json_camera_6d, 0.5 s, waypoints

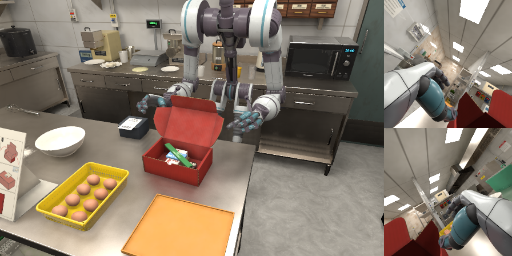R -183 -82 1165, 15 57 -81, -89 -28 -36, 66, tips 21 14 153, 30 101 155, 6 101 154. L 185 -8 1018, -84 38 -39, -42 1 91, 66, tips 21 -15 153, 30 -101 155, 6 -102 155. Base. Camera 1464, -2 -87 -49
{"right": {"position": [-0.183, -0.082, 1.165], "rotation": [0.431, -0.772, -0.467, -0.890, -0.277, -0.363], "gripper": 0.066, "thumb": [0.021, 0.014, 0.153], "index": [0.030, 0.101, 0.155], "middle": [0.006, 0.101, 0.154]}, "left": {"position": [0.185, -0.008, 1.018], "rotation": [-0.345, -0.926, -0.151, -0.418, 0.007, 0.909], "gripper": 0.066, "thumb": [0.021, -0.015, 0.153], "index": [0.030, -0.101, 0.155], "middle": [0.006, -0.102, 0.155]}, "base": [0.000, 0.000, 0.000]}

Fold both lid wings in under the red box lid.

{"right": {"position": [-0.124, -0.070, 1.137], "rotation": [0.307, -0.720, -0.622, -0.951, -0.259, -0.170], "gripper": 0.066, "thumb": [0.021, 0.016, 0.153], "index": [0.030, 0.101, 0.155], "middle": [0.006, 0.101, 0.154]}, "left": {"position": [0.125, -0.020, 1.043], "rotation": [-0.384, -0.855, -0.348, -0.606, -0.051, 0.794], "gripper": 0.066, "thumb": [0.021, -0.016, 0.153], "index": [0.030, -0.101, 0.155], "middle": [0.006, -0.101, 0.155]}, "base": [0.000, 0.000, 0.000]}
